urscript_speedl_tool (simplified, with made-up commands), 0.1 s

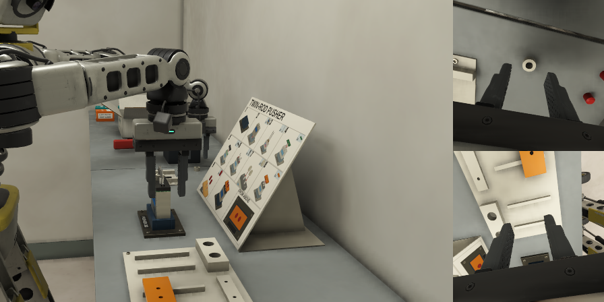R -95 268 866, 0 100 1, -97 0 -25, 40. L -82 384 1619, 0 100 0, 97 0 26, 44. Base. Camera 436, 1 22 98, 100 -3 0

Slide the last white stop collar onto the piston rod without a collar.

right: speedl(in_tool([0.147, 0.011, 0.082, 0.00, 0.00, 0.00]), a=5)
right: rq_move(162)
left: speedl(in_tool([0.000, 0.000, 0.000, 0.00, 0.00, 0.00]), a=5)
left: rq_move(154)
set_base([0.000, 0.000, 0.00])
